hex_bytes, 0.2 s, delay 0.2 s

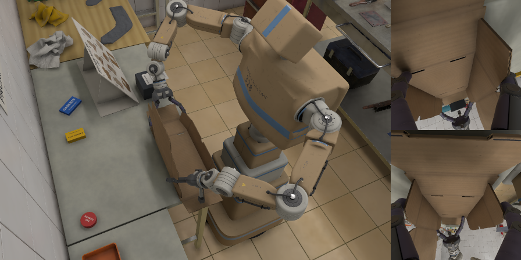R -68 1141 913, 25 76 -60, 92 -1 38, 126, tips 0 -84 139, 0 80 141. L 15 1152 626, -42 77 48, -90 -28 -33, 126, tips 0 75 146, 0 -81 142. Base. Camera 1189, 4 80 60, 100 -5 0

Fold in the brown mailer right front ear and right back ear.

8008008008008008000008008388198007C181E8008008008008008000008008287ED8007D27F1800800800
